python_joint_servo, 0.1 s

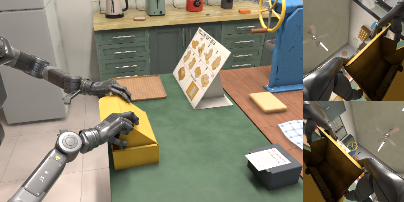R joints 27 39 -51 120 -12 -32 48, 482 -49 137, 67 31 -68, 52 46 72, 61, tips 15 9 125, 24 85 125, 6 85 125, -10 40 66, -21 39 60. L joints 20 54 -46 125 -22 -31 65, 471 145 136, 70 -23 -68, -57 39 -72, 61, tips 16 -9 125, 24 -85 125, 6 -84 125, -10 -41 66, -21 -39 59. Torso joints 346. Base. Camera 459 -829 688, 11 86 -49, 99 -15 -3
right.servo_j([0.466, 0.688, -0.887, 2.099, -0.208, -0.566, 0.835])
right.gripper.move(0.061)
right.move_thumb(0.015, 0.009, 0.125)
right.move_index(0.024, 0.085, 0.125)
right.move_middle(0.006, 0.085, 0.125)
right.move_ring(-0.010, 0.040, 0.066)
right.move_little(-0.021, 0.039, 0.060)
left.servo_j([0.348, 0.946, -0.801, 2.185, -0.384, -0.537, 1.137])
left.gripper.move(0.061)
left.move_thumb(0.016, -0.009, 0.125)
left.move_index(0.024, -0.085, 0.125)
left.move_middle(0.006, -0.084, 0.125)
left.move_ring(-0.010, -0.041, 0.066)
left.move_little(-0.021, -0.039, 0.059)
torso.move(0.346)
base.move(0.000, 0.000, 0.000)

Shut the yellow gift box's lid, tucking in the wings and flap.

right.servo_j([0.634, 0.792, -1.022, 2.110, 0.057, -0.599, 0.765])
right.gripper.move(0.060)
right.move_thumb(0.016, 0.009, 0.125)
right.move_index(0.024, 0.083, 0.125)
right.move_middle(0.006, 0.085, 0.126)
left.servo_j([0.524, 1.059, -0.950, 2.194, -0.096, -0.524, 1.034])
left.gripper.move(0.060)
left.move_thumb(0.016, -0.010, 0.124)
left.move_index(0.024, -0.084, 0.125)
left.move_middle(0.006, -0.085, 0.125)
left.move_ring(-0.010, -0.041, 0.065)
left.move_little(-0.022, -0.039, 0.059)
